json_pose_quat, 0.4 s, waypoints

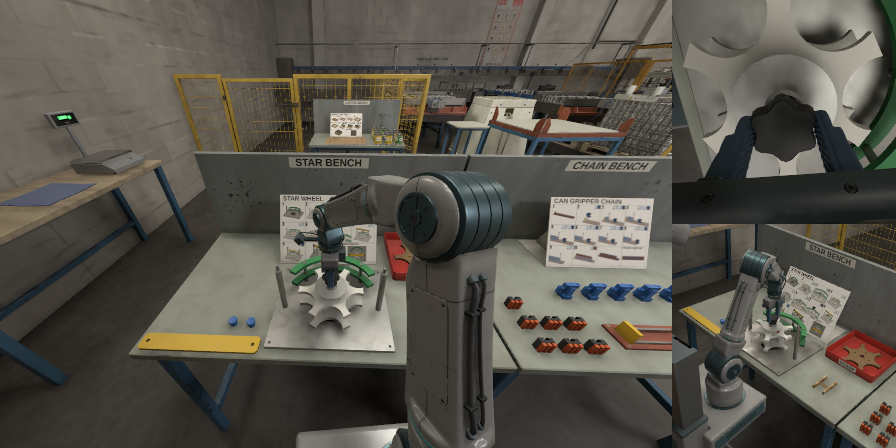R 507 128 157, 0 0 -100, 100 -7 0, 49. Base. Camera 12 145 688, 83 -6 -56, -7 -100 0
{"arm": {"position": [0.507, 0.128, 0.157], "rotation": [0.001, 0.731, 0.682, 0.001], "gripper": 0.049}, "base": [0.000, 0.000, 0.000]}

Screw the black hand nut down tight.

{"arm": {"position": [0.506, 0.128, 0.158], "rotation": [0.000, 0.950, 0.312, 0.001], "gripper": 0.037}, "base": [0.000, 0.000, -0.001]}
